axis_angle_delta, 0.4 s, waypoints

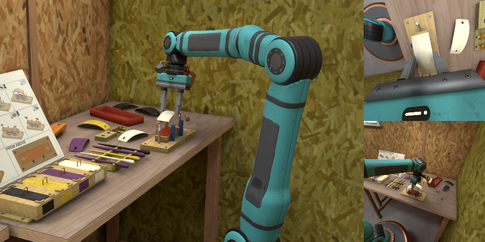R 368 -285 115, 6 22 -97, 96 -27 0, 43. Camera 78 1524 590, 13 -95 -27, -99 -14 3

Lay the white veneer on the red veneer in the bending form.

position: -0.1 0.1 -3.3; rotation: -0.97 0.23 0.02 0.9; gripper: 3.9
